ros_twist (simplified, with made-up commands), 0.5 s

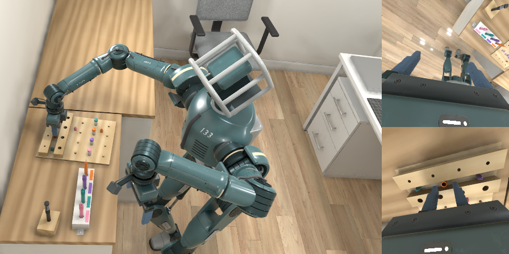R 525 -404 56, 0 0 -100, -43 -90 0, 34. L 439 253 451, 0 0 -100, 0 -100 0, 110. Base. Camera 734 791 1428, -41 -55 -72, -89 42 19

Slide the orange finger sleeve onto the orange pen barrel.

right_twist: {linear: {x: 0.001, y: 0.004, z: -0.037}, angular: {x: 0.00, y: 0.00, z: 0.00}}
right_gripper: {position: 0.034}
left_twist: {linear: {x: 0.000, y: 0.000, z: 0.000}, angular: {x: 0.00, y: 0.00, z: 0.00}}
left_gripper: {position: 0.110}
cmd_vel: {linear: {x: 0.000, y: 0.000}, angular: {z: 0.000}}
